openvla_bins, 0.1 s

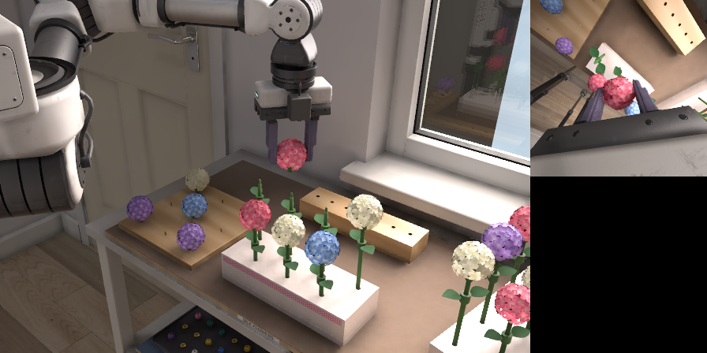R 41 -36 898, -1 87 49, 97 -10 21, 49. Base. Camera 1408, 0 -88 -48

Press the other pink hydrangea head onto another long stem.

139 131 119 128 128 128 102 128 128 128
